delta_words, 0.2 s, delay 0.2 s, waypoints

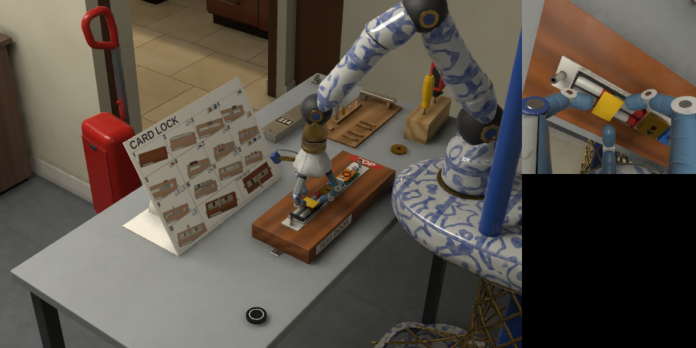R 124 1077 1463, -2 100 -5, 59 5 80, 45, tips 0 -31 132, 26 15 132, -27 15 133. Base. Camera 1151, 0 56 83, 100 0 0

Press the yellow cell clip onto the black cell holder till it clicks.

R left 1 up 3 near 1 tipaway 2 tipright 2 close 8t500503500i496498500m504497500 B500500500
